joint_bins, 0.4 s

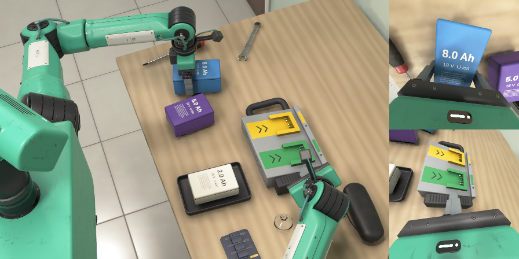R joints 54 2 -58 73 -103 60 -64, 625 206 62, 2 79 -61, 91 24 33, 0. L joints -30 70 30 108 -107 93 1, 390 600 35, 1 0 -100, -12 -99 0, 86. Torso joints 583. Camera 339 -585 1291, 2 62 -78, 99 -14 -8

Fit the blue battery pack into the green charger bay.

128 128 128 128 128 128 128 0 128 128 132 130 129 131 128 144 128
